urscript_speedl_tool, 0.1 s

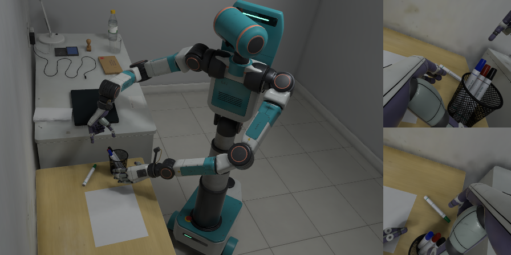R -253 1068 1318, 41 88 -25, -91 38 -16, 53, tips 15 -1 122, 15 96 121, 6 37 87, -8 32 79, -18 32 71. L -142 1193 1275, -55 50 67, 78 0 63, 93, tips 15 10 122, 21 -103 119, 4 -105 123, -13 -106 119, -28 -102 98. Camera 1267, 8 59 81, 99 -13 0

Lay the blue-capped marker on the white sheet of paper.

speedl(in_tool([-0.027, 0.000, 0.034, 0.10, 0.39, -0.37]), a=5) # right
rq_move(147) # right
set_thumb([0.000, 0.033, 0.004]) # right
set_index([0.001, -0.032, 0.008]) # right
set_middle([0.000, 0.000, 0.000]) # right
set_ring([0.000, 0.000, 0.000]) # right
set_little([0.000, 0.000, 0.000]) # right
speedl(in_tool([0.025, 0.000, 0.129, 0.00, 0.00, 0.00]), a=5) # left
rq_move(0) # left
set_thumb([0.000, 0.000, 0.000]) # left
set_index([0.000, 0.000, 0.000]) # left
set_middle([0.000, 0.000, 0.000]) # left
set_ring([0.000, 0.000, 0.000]) # left
set_little([0.000, 0.000, 0.000]) # left
